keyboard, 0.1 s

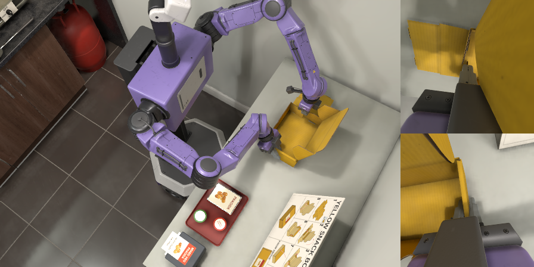R 216 1496 545, 44 84 -33, -56 -3 -83, 13. L 344 1457 726, 1 100 -1, -57 0 -82, 0. Base. Camera 1531, -7 91 40, 100 8 0

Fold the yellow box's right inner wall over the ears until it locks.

R> x5 L> z5
